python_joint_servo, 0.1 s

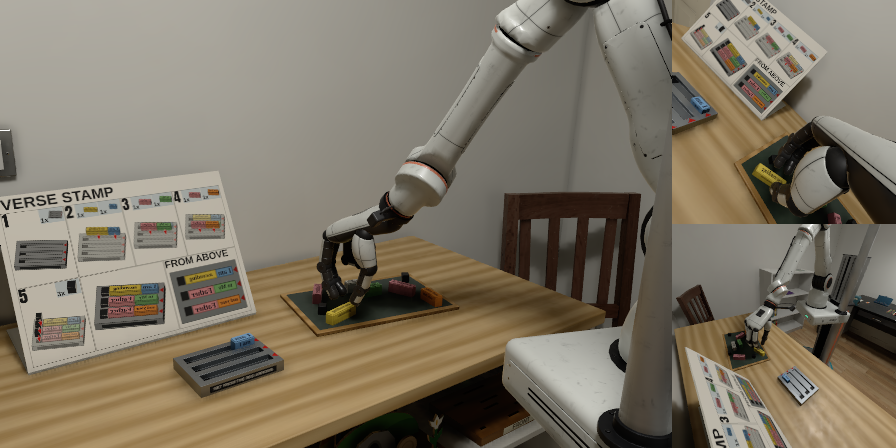R joints -28 23 123 -29 -9 28, 556 308 65, 6 3 -100, 82 57 6, 22, tips 21 45 176, 34 88 177, 9 88 178, -14 57 94, -30 55 85. Torso joints 555. Camera -533 620 548, 92 -24 -29, -25 -97 2
arm.servo_j([-0.493, 0.398, 2.151, -0.506, -0.156, 0.487])
arm.gripper.move(0.022)
arm.move_thumb(0.021, 0.045, 0.176)
arm.move_index(0.034, 0.088, 0.177)
arm.move_middle(0.009, 0.088, 0.178)
arm.move_ring(-0.014, 0.057, 0.094)
arm.move_little(-0.030, 0.055, 0.085)
torso.move(0.555)

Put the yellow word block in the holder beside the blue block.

arm.servo_j([-0.506, 0.439, 2.139, -0.343, -0.188, 0.352])
